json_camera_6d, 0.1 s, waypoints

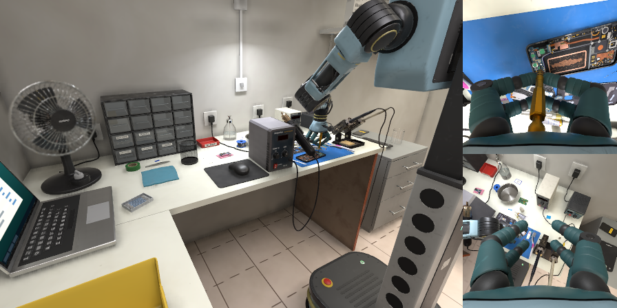R 575 -438 1136, -49 57 66, 62 -31 72, 35, tips 19 -26 131, 19 26 131, -19 26 131, -19 -26 131. L 426 -39 1176, 2 92 38, -94 14 -29, 4, tips 19 10 109, 19 -10 109, -19 -5 108, -19 6 107. Base. Camera 1214, -2 -92 -39
{"right": {"position": [0.575, -0.438, 1.136], "rotation": [-0.616, -0.763, 0.195, 0.616, -0.312, 0.723], "gripper": 0.035, "thumb": [0.019, -0.026, 0.131], "index": [0.019, 0.026, 0.131], "middle": [-0.019, 0.026, 0.131], "ring": [-0.019, -0.026, 0.131]}, "left": {"position": [0.426, -0.039, 1.176], "rotation": [0.327, 0.357, -0.875, -0.945, 0.144, -0.295], "gripper": 0.004, "thumb": [0.019, 0.010, 0.109], "index": [0.019, -0.010, 0.109], "middle": [-0.019, -0.005, 0.108], "ring": [-0.019, 0.006, 0.107]}, "base": [0.000, 0.000, 0.000]}

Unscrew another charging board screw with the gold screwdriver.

{"right": {"position": [0.575, -0.439, 1.137], "rotation": [-0.615, -0.764, 0.194, 0.616, -0.312, 0.724], "gripper": 0.034, "thumb": [0.019, -0.025, 0.131], "index": [0.019, 0.026, 0.131], "middle": [-0.019, 0.026, 0.131], "ring": [-0.019, -0.027, 0.131]}, "left": {"position": [0.426, -0.038, 1.177], "rotation": [0.323, 0.356, -0.877, -0.946, 0.142, -0.291], "gripper": 0.000, "thumb": [0.019, 0.004, 0.105], "index": [0.019, -0.002, 0.103], "middle": [-0.019, 0.000, 0.104], "ring": [-0.019, 0.000, 0.104]}, "base": [0.000, 0.000, 0.000]}
